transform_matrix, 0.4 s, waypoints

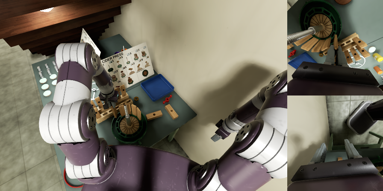R 338 -342 216, 0 0 -100, -78 63 0, 60. L 392 276 258, 0 0 -100, -5 100 0, 11. Base. Camera 13 13 973, 56 11 -82, 19 -98 0
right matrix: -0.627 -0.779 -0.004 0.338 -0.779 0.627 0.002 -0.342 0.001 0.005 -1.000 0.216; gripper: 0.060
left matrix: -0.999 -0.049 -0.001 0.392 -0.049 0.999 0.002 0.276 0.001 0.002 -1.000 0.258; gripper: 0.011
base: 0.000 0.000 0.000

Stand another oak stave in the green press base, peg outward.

right matrix: -0.627 -0.779 -0.004 0.339 -0.779 0.627 0.002 -0.342 0.001 0.005 -1.000 0.216
left matrix: -0.962 0.273 -0.009 0.388 0.273 0.962 0.005 0.261 0.010 0.002 -1.000 0.239; gripper: 0.000
